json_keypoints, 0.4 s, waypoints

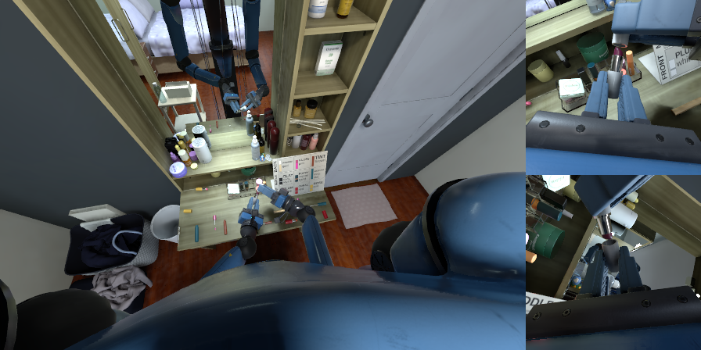R 469 -79 185, 71 71 0, -45 45 77, 19. L 428 -33 141, 91 -26 -33, -38 -84 -38, 18. Base. Camera 98 -13 893, 52 -10 -85, -19 -98 0
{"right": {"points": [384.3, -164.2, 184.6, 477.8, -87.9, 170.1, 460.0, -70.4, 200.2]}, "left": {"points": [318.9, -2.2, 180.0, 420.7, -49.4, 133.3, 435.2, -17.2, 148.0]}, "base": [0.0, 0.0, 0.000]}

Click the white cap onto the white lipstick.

{"right": {"points": [370.0, -150.6, 167.1, 459.1, -70.0, 159.9, 450.0, -60.9, 175.3]}, "left": {"points": [318.8, -2.1, 180.1, 424.0, -41.6, 136.9, 431.6, -24.7, 144.7]}, "base": [-0.2, -0.2, 0.000]}
